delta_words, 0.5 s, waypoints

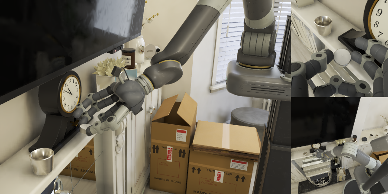R -144 349 703, -76 48 -44, -51 -3 86, 34, tips 0 -24 176, 30 37 179, 0 33 180, -30 -25 119. Camera 1504, 1 35 94, 100 -2 0

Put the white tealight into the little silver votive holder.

R left 33 up 10 near 89 tipnear 3 cw 1 tipleft 4 close 15t500503499i500500500m500495499r500500501
